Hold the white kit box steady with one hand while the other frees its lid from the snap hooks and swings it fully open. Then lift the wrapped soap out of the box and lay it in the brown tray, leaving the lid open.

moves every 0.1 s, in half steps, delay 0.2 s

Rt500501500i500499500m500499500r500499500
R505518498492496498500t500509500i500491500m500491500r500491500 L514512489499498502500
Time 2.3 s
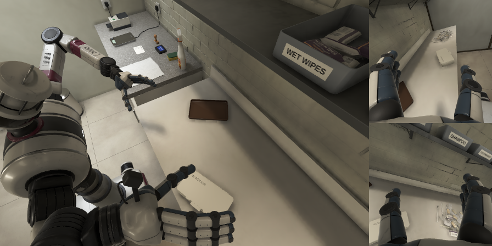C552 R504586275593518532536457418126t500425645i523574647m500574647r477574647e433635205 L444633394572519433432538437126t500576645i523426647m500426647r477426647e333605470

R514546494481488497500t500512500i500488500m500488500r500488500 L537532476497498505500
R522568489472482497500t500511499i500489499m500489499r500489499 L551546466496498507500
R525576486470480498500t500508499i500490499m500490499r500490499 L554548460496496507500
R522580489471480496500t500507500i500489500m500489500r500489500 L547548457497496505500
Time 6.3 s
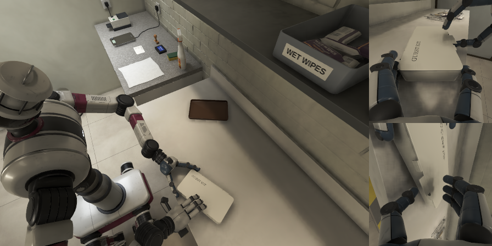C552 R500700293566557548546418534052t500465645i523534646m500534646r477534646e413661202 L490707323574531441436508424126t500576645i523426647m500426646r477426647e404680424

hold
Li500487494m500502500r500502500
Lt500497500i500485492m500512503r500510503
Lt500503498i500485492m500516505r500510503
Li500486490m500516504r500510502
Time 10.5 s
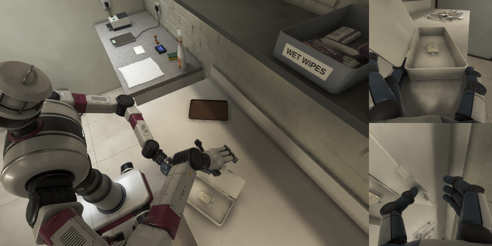C552 R530669328560574531566433534052t500464645i523534646m500534646r477534646e464605240 L490707323574531441436508423126t500587639i523399630m500440650r477441650e404680424

Lt500501499m500484494r500490497
Lt500497503r500489497
Lt500495504m500491497r500489496
Lm500493497r500490496
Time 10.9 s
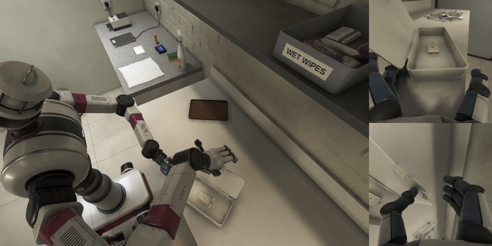C552 R530669328560574531566433534052t500464645i523534646m500534646r477534646e464605240 L490707323574531441436508423126t500593635i523399630m500423645r477429647e404680424

Lt500496502m500493497r500491496
Lt500498501r500493497
Lt500499501r500494498
Lr500496498
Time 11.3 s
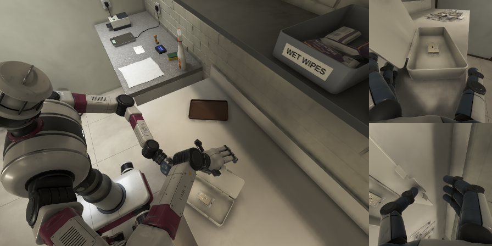C552 R530669328560574531566433534052t500464645i523534646m500534646r477534646e464605240 L490707323574531441436508423126t500588638i523399630m500415641r477418642e404680424

hold
R497500496499498502500 L496498503
R481504477493492510500 L480490517e486502522
R464508457485486517500 L462480530e476498542
R455508448482482522500 L452466536e473488552
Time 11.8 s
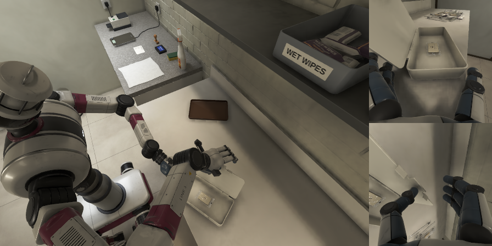C552 R528669326557577530567436538052t500464645i523534646m500534646r477534646e463605238 L488706325575531441436508423126t500588639i523399630m500414641r477414641e402680426

R453508447481482524500e479510467 L451452538e479476554
R453510447478482525500e482512470 L457442541499500502500e482464556
R455510448478482525500 L462436548500498504500e484454557
R458512451481482524500 L474438563501490507500e481446558
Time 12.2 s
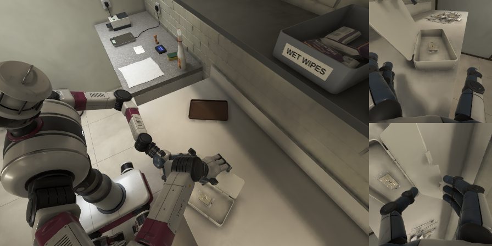C552 R518671315540588525570453554052t500464645i523534646m500534646r477534646e458607230 L478697333575531441436507423126t500588639i523399630m500414641r477414641e397675438

R460518455481482524500 L486444580502484510500e480440557
R472530463479482523500 L493446588503482513500e477434558
R482540477480484521500 L495448592502482514500e473432556
R494554490483486520500 L496450595502480514500e469430552
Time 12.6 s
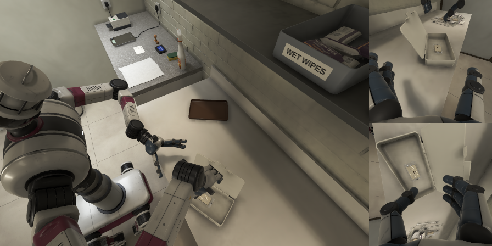C552 R510676305521596516567473569052t500464645i523534646m500534646r477534646e457609228 L474684349578537449444504417126t500588639i523399630m500414641r477414641e393663450

R503564499484486519500 L494448594502480514500e465432547
R510570507485486517500 L495448592503480515500
R512566508487488516500 L496454586504482513500
R508542506493492510500 L499470554503488508500
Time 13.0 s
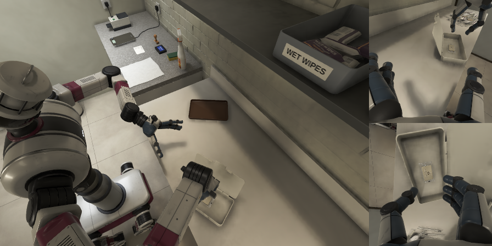C552 R509687304508599507563490577052t500464645i523534646m500534646r477534646e463608237 L473675367580545460455500411126t500588639i523399630m500414641r477414641e385649460

L500488518
hold
hold
R497528501 L498480539502492505500
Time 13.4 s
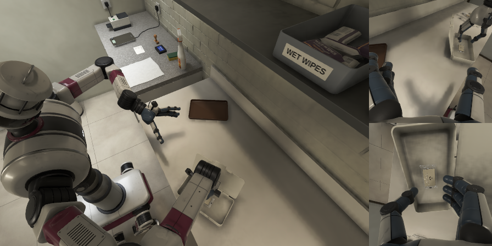C552 R510694305502600502559497580052t500464645i523534646m500534646r477534646e466609242 L472670376580549466461499408126t500588639i523399630m500414641r477414640e382643463

R495554502500498500500 L496458579501484512500e460454525
R494556504 L495448592502480514500e456448525
R496546503 L495450592502480514500
R500536500 L496450590503480513500
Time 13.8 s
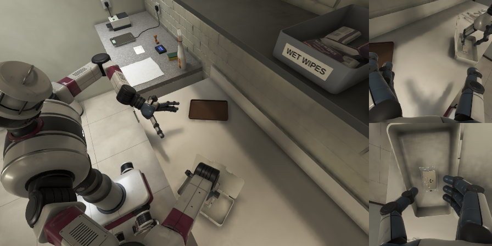C552 R509702305501600502559497581052t500464645i523534646m500534646r477534646e468612244 L472664387580554472469498405126t500588639i523399630m500414641r477414640e376635467

R500526500 L494450591504480513500
R498514499 L495448592503480515500
L495450592502480514500e470468507
R500502500 L496450590502480514500e475474505
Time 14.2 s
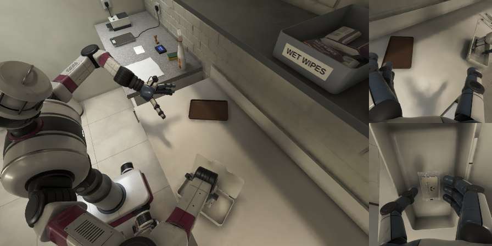C552 R509709305502600502559497581052t500464645i523534646m500534646r477534646e469613245 L471654407577562485483498401126t500588639i523399630m500414641r477414640e367625470

L496450590503480515500e480476503
L496450590503480515500
L495450592504480513500
L495450592503480513500
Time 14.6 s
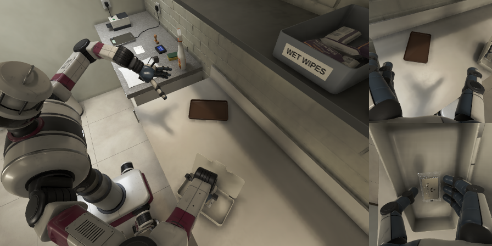C552 R509709305502600502559497581052t500465645i523534646m500534646r477534646e469613245 L469642430570571498500498400126t500588639i523399630m500414641r477414640e362620471

L496454586503482513500
Ri500500501m500500501 L498472553503488508500
Rr500500501 L500490518
hold
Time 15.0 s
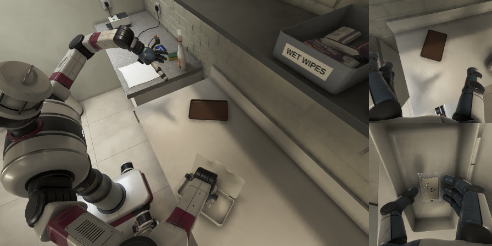C552 R509709305502600502559497581052t500465645i523534646m500534646r477534646e469613245 L468633446564576507511499401126t500588639i523399630m500414641r477414640e361615470

hold
Rt500499500i500500499m500500499
Rr500500499
Rt500505500i500494499m500494499r500494499
Ri500495500m500495500
Rt500505500r500495500
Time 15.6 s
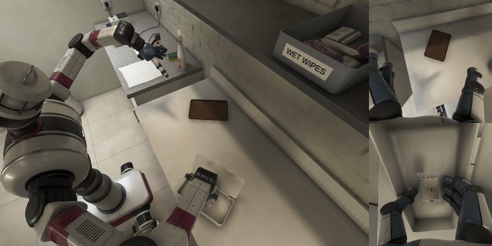C552 R509709305502600502559497581050t500465645i523533646m500533646r477533647e469613245 L468633447564576508513500401126t500588639i523399630m500414641r477414640e361614470

Rt500505500i500496500m500496500r500495500
Rt500505500i500495500m500495500r500496500
Rt500502500i500499500m500499500r500499500
Rt500505499i500498500m500498500r500498500
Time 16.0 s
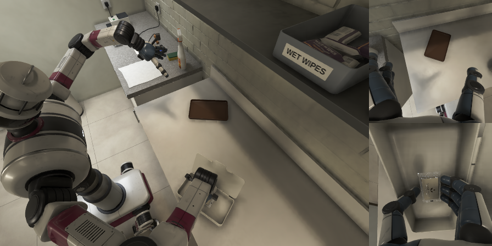C552 R509709305502600502559497581040t500470645i523528646m500528646r477527646e469613245 L468633447564576508512500401126t500588639i523399630m500414641r477414640e361614470

Rt500502500r500499500
Rt500505499i500498500m500498500r500498500
Ri500498500m500498500
R500500500500522500500t500505499i500497500m500497500r500497500e501506498
R500500500499564502500
R500502500501594503500t500504499i500497499m500497499r500496499
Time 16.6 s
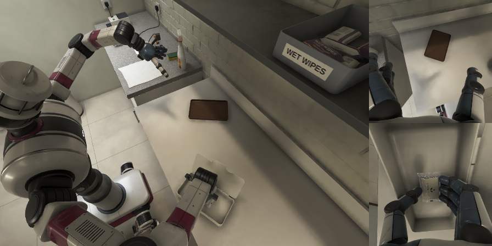C552 R509709305502600502564497577033t500474644i523525647m500525647r477525647e469614245 L468633447564576508512500401126t500588639i523399630m500414641r477414640e361614470

R500502500502604501500r500497499e500492504
R500502500502606501500t500502500i500499500m500498500r500498500
R501502498503604504500m500499500r500499500
R500502500503604504500t500501500e501492507
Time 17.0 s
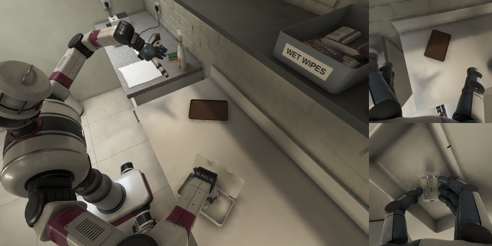C552 R509709305502600502599498514031t500475644i523523646m500524646r477524646e469612246 L468633447564576508513500401126t500588639i523399630m500414641r477414640e361614470

R500502500501606503500t500501500i500501500m500499500
R495502502499582502500m500500501r500499500
R485502503498540499500
R478502507496510498500t500501500
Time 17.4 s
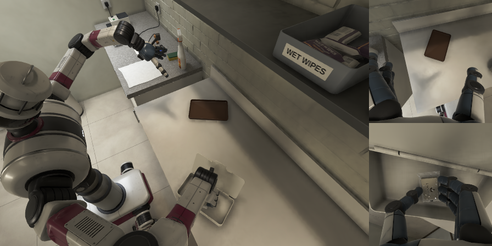C552 R509709305502600501584499446032t500474645i523524646m500524647r477524646e470609248 L468633447564576508513500401126t500588639i523399630m500414641r477414640e361614470

R476502508496500500500m500500499
R480502508t500499500
R489502503497500501500
Rr500499500
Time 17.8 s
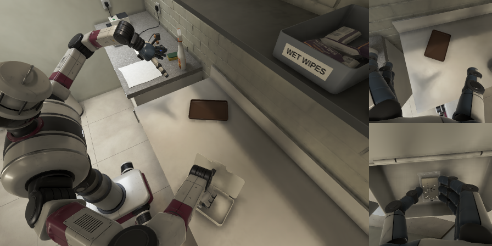C552 R504709307502600499581497442032t500475645i523525646m500525646r477525647e469607250 L468633447564576508513500401126t500588639i523399630m500414641r477414640e361614470

R500502500t500501500
Rt500502500i500499500m500499500
Rt500500501i500502501m500501501r500503501
Rt500488504i500518504m500513504r500516504
Rt500468504i500550499m500529504r500547500
